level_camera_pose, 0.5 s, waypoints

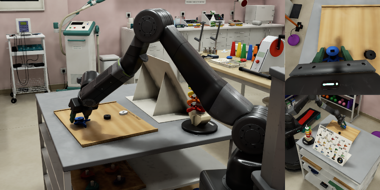R -267 495 1308, -34 81 48, 82 0 58, 56. Base. Camera 528, 0 29 96, 100 0 0
R433624577466581548582500558056 B500500500

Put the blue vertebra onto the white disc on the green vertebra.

R433624577466581548581500558008
